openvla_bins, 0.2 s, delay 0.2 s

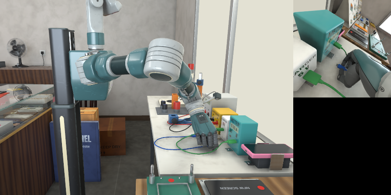R 244 193 788, 20 95 24, 12 22 -97, 2, tips 18 34 106, 18 57 108, 7 43 71, -10 40 63, -21 39 57. Base. Camera 358, 1 -97 -22

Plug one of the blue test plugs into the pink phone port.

119 109 109 129 132 122 0 128 127 128 128 129 129 128 128 126 128 128 126 128 128 127 128 128 128
